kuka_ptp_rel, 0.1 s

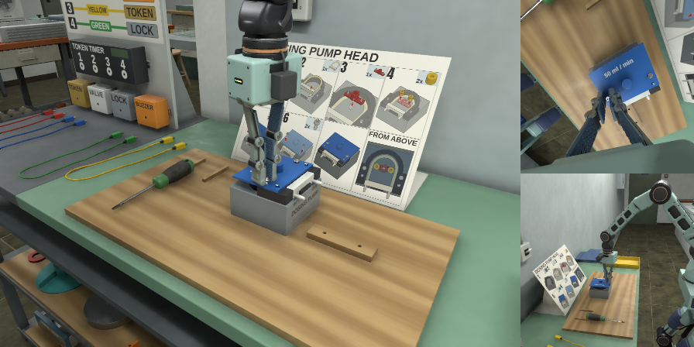R joints -2 34 -13 103 11 43 88, 517 -66 918, 0 0 -100, 97 -25 0, 9. Torso joints 377. Base. Camera 65 -375 1191, 73 51 -45, 57 -82 0

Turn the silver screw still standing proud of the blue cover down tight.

PTP_REL {A1 -2.21, A2 0.78, A3 -3.20, A4 -0.53, A5 2.78, A6 0.86, A7 10.65}
GRIP(0.3)
